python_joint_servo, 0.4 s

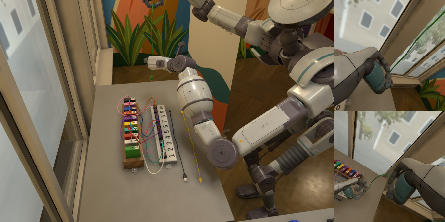R joints 126 59 -47 105 78 -107 37, 677 -357 508, 0 0 -100, 100 1 0, 0, tips 22 46 133, 28 66 137, 9 55 79. L joints 88 14 -60 112 27 -58 108, 688 -300 249, 0 -90 -43, -100 0 0, 0, tips 25 -46 132, 28 -69 134, 9 -54 86. Torso joints 370. Base. Camera 811 942 880, -12 -78 -61, -99 15 0
right.servo_j([2.203, 1.037, -0.826, 1.828, 1.356, -1.859, 0.648])
right.gripper.move(0.000)
right.move_thumb(0.022, 0.046, 0.133)
right.move_index(0.028, 0.066, 0.137)
right.move_middle(0.009, 0.055, 0.079)
left.servo_j([1.540, 0.242, -1.046, 1.953, 0.475, -1.008, 1.883])
left.gripper.move(0.000)
left.move_thumb(0.025, -0.046, 0.132)
left.move_index(0.028, -0.069, 0.134)
left.move_middle(0.009, -0.054, 0.086)
torso.move(0.370)
base.move(0.000, 0.000, 0.000)

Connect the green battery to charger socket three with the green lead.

right.move_thumb(0.028, 0.070, 0.119)
right.move_index(0.033, 0.043, 0.119)
left.gripper.move(0.011)
left.move_thumb(0.025, -0.037, 0.133)
left.move_index(0.026, -0.080, 0.135)
left.move_middle(0.009, -0.054, 0.092)
